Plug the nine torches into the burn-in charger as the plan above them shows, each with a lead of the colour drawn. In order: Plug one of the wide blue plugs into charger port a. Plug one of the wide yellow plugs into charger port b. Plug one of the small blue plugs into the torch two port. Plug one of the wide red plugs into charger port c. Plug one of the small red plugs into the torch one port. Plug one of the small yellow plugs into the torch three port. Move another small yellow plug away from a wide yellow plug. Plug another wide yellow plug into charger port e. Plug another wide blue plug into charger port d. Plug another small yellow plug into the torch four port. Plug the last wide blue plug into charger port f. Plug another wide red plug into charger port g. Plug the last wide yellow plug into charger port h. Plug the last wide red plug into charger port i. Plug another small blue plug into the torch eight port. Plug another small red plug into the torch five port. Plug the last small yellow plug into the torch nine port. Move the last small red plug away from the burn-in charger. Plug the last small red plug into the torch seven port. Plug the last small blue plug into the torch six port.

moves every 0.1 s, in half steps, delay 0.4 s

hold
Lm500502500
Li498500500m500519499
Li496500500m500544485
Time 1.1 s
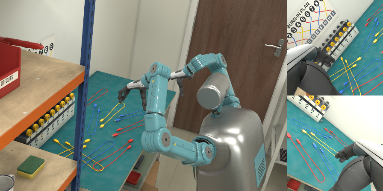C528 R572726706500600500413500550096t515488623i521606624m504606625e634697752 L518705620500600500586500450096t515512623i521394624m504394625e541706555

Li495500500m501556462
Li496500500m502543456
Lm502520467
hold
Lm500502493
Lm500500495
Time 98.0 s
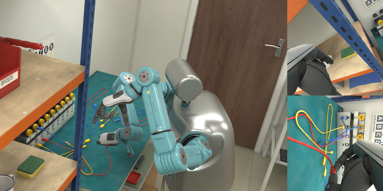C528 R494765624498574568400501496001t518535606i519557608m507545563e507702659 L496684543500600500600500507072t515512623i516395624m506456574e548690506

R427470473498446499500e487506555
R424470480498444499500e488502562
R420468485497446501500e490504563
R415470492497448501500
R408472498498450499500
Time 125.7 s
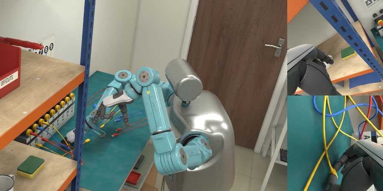C528 R445791652459583538433500426002t517533607i518557608m507543574e507725716 L496684543500600500600500507072t515512623i516395624m506456574e549690506

Rt503518489i503482488m500500497
Rt503519488m500500497
Rt503520488i503481487m500500497
Rm500500497
R500502500m500500497
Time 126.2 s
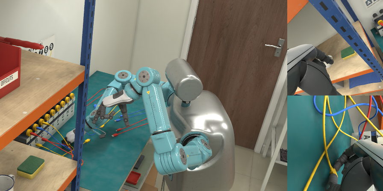C528 R445791653459583538433500426001t517534606i519557608m507544569e507725716 L496684543500600500600500507072t515512623i516395624m506456574e549690506

hold
hold
R500494500m500501499
R503484499
R509470495t502519489i503482488e501478503
R520466488t502515492i503486491m500501498e500474500
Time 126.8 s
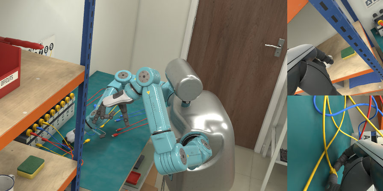C528 R445791653459583538433500426001t518534606i519557608m507544564e507725716 L496684543500600500600500507072t515512623i516395624m506456574e549690506

R536470480500502500500t501511495i501489494
R553480470t502509495i502490494m500501499
R569486461500506500500t501510495
R583490454500510500500m500500501
R594492447500512500500t501511494e480500447
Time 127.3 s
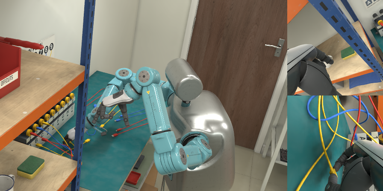C528 R446787652459583538433500426001t518534607i519557608m507545563e507721716 L496684543500600500600500507072t515512623i516395624m506456574e549690506

R600492443500514500500t501513493i502488492e477500428
R599494445501516498500t502515492i503486491e479506418
R594496449501516498500t502517490i502484489e482514415
R582500455502512501500t503518489i503482488e488516418
R571506464502508501500t503520487i505481486
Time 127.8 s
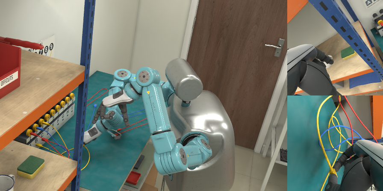C528 R467783641461583540428500430002t518534607i519557608m507545562e504721709 L496684543500600500600500507072t515512623i516395624m506456574e549690506

R553512474i504481486
R541518484501502498500t502519489i504482488
R522522500501502498500t501515492i503486491m500500499
R505522515t501511494i502489493
R486520531t501509495i502490494
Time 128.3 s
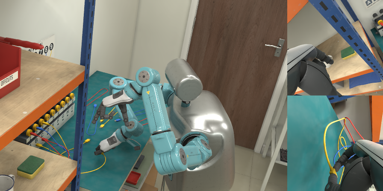C528 R490782629466583544421499439002t518534607i518557608m507545562e500724689 L496684543500600500600500507072t515512623i516395624m506456574e548690506

R473516541
R470514544m500500501e505490553
R470514542e506490550
R477512532e505496536
R486512520
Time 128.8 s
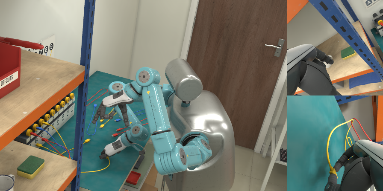C528 R495787630467583545420500440002t518534607i518557608m507545562e501728688 L496684543500600500600500507072t515512623i516395624m506456574e549690506

R492506510
hold
hold
hold
Rt500507497i501492496
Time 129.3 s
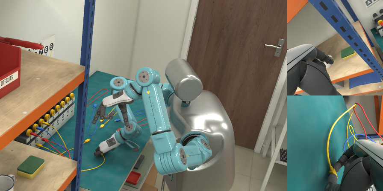C528 R488791639467583545420500440002t518534607i518556608m507545562e502727699 L496684543500600500600500507072t515512623i516395624m506456574e549690506

Rt500502499i501497499
Rt500499500i500501500
Rt500498500
Rt500498500i499502500
Rt500497500i499502500
Rt500494501i499508499m500499502
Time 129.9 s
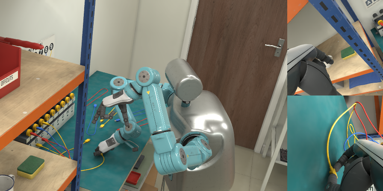C528 R488791640467583545420500440002t518534607i518556608m507545562e502727699 L496684543500600500600500507072t515512623i516395624m506456574e549690506

Rt499493501i499509499m500499505
Rt499496500i499507499m500499506
Rt500500499m500500506
Rt500501499m500500506
Rt500501499m500500505
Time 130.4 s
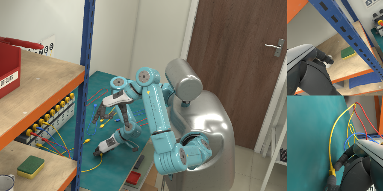C528 R488791640467583545420500440007t518531607i518559609m507545562e502727699 L496684543500600500600500507072t515512623i516395624m506456574e549690506

R500498500m500499504
R500492500
R500482500
R500468500
R500460500
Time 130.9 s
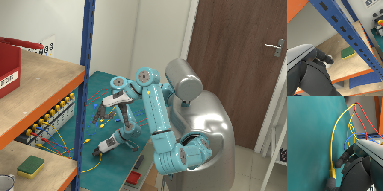C528 R488791640467583545420500440014t517526607i517567608m507544571e502727699 L496684543500600500600500507072t515512623i516395624m506456574e549690506

R500464500
R500474500
hold
R500496500
hold
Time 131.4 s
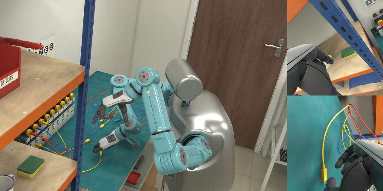C528 R488786640467583545420500440014t517527606i517567608m507543574e502724700 L496684543500600500600500507072t515512623i516395624m506456574e549690506

hold
R497490503500504500500t500499500i500501500
R493482506500508500500e500484500
R488476513500516500500e500482500
R484474517500528500500e499484493
R478478523500542500500e498476484
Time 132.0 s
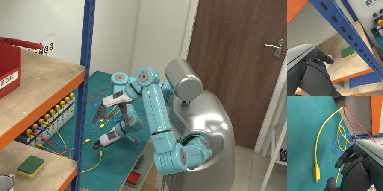C528 R488781640467583545420500440014t517527606i517567608m507543574e502722700 L496684543500600500600500507072t515512623i516395624m506456574e549690506

R474486526500552500500e497462475
R473490530500560500500e499452465
R470494531500564500500e500450461
R470496531502566501500e502450462
R470498531502566501500e501470464
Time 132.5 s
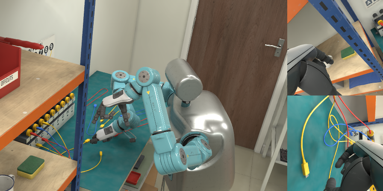C528 R485776643475583550411500454015t517526606i517568608m507543574e502718699 L496684543500600500600500507072t515512623i516395624m506456574e549690506

R470502533500566500500e500492474
R471506536500562500500e499498480
R473510535500554500500e499502487
R474512533499544502500
R477520530500530500500
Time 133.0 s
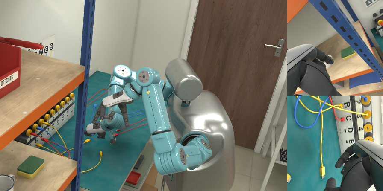C528 R479774651506583555400500509015t517526606i517568608m507543574e502706690 L496684543500600500600500507072t515512623i516395624m506456574e549690506

R479526526500516500500
R486528520502506501500
R490524513
R495514507
hold
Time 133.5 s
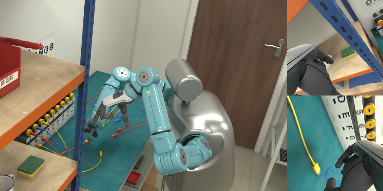C528 R472777661532583545418501558015t517526606i517568608m507543574e501709687 L496684543500600500600500507072t515512623i516395624m506456574e548690506

hold
R500500500
hold
R500506500
R501516498
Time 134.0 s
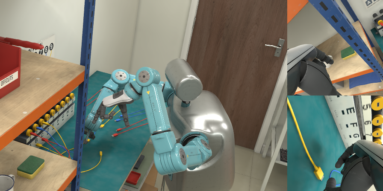C528 R470782664533583545420500560015t517526606i517568608m507543574e501712688 L496684543500600500600500507072t515512623i516395624m506456574e548690506

R499528497498496499500
R498538499498494499500
R500538500500496500500
R501528498
R501518498
hold
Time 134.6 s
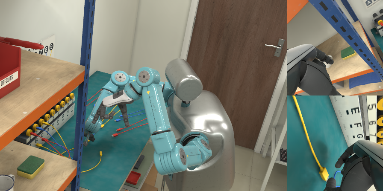C528 R470785663533583545419500559015t517526606i517568608m507543574e501714688 L496684543500600500600500507072t515512623i516395624m506456574e548690506

hold
Rt500503500i500497500
Rt500505500i500495500
hold
Ri500495500
Ri500495500
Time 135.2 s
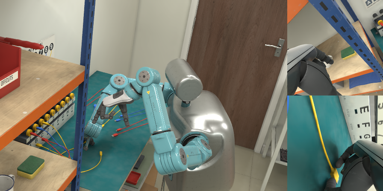C528 R469792663532583545418500558015t517526606i517568607m507543574e500718687 L496684543500600500600500507072t515512623i516395624m506456574e548690506

Rt500501500
Rt500502500i500495500
Rt500503500i500496500
Rt500501500i500500501
Rt501506497i501494497m500500499
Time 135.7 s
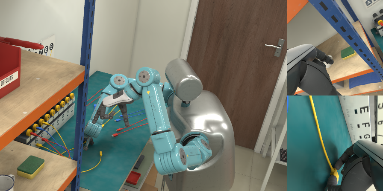C528 R469792663532583545418500558007t517531606i518562607m507543574e500718687 L496684543500600500600500507072t515512623i516395624m506456574e548690506

Rt502513492i503487492m500500497
Rt503519489i504482488
R500502500t502518490m500500497
Rt502519490i502481488m500500497
Rm500500497
Rt502519489m500500497
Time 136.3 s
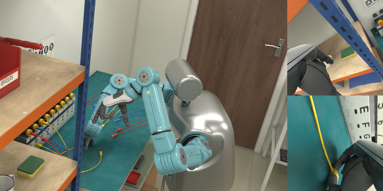C528 R469792663532583545418500558003t518533606i520560607m507543572e500718687 L496684543500600500600500507072t515512623i516395624m506456574e548690506

Rm500500497
hold
Ri503481488m500500497
hold
hold
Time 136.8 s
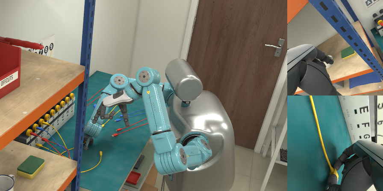C528 R469792663532583545418500558003t518533606i519560608m507543567e500718687 L496684543500600500600500507072t515512623i516395624m506456574e548690506

R500492500m500501498
R499480502e502482501
R491466501t502518490i504482489
R484460498500498500500t501514492i502486491m500501498
R479466498500490500500t501510495i502490494
R479474498500482500500t500508495
